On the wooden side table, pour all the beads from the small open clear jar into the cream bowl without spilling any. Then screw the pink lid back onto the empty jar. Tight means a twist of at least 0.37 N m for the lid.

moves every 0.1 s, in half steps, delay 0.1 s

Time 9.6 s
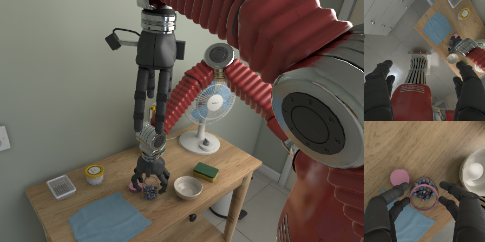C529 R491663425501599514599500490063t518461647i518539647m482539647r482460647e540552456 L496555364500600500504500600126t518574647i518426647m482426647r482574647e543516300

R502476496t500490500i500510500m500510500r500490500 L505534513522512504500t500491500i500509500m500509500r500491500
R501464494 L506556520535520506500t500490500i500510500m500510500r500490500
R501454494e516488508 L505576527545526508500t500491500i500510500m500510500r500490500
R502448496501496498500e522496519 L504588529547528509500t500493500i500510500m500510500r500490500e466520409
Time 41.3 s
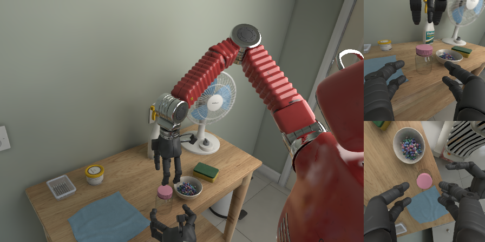C529 R504635410500600501534501406060t519462646i518538646m482537646r482463646e557537460 L510660391474522594597500526081t519548646i518451646m482451647r482549647e506596274

done
